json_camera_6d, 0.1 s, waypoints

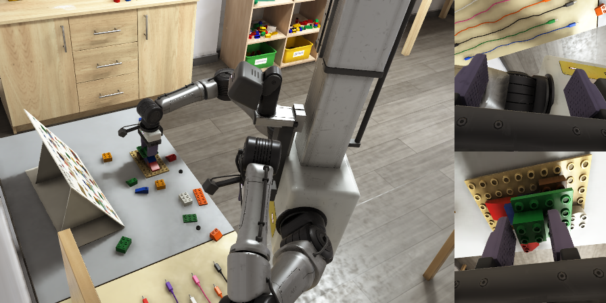R -297 -11 1691, -12 76 64, -53 -59 61, 41. L 49 141 1017, -12 76 63, -3 -64 77, 94. Base. Camera 1182, 11 -76 -64
{"right": {"position": [-0.297, -0.011, 1.691], "rotation": [-0.840, 0.262, -0.475, -0.529, -0.592, 0.608], "gripper": 0.041}, "left": {"position": [0.049, 0.141, 1.017], "rotation": [-0.992, -0.070, -0.102, -0.034, -0.641, 0.767], "gripper": 0.094}, "base": [0.000, 0.000, 0.000]}

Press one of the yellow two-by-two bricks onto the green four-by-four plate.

{"right": {"position": [-0.297, -0.015, 1.688], "rotation": [-0.842, 0.273, -0.465, -0.528, -0.591, 0.610], "gripper": 0.041}, "left": {"position": [0.049, 0.141, 1.017], "rotation": [-0.993, -0.071, -0.092, -0.024, -0.649, 0.760], "gripper": 0.094}, "base": [0.000, 0.000, 0.000]}
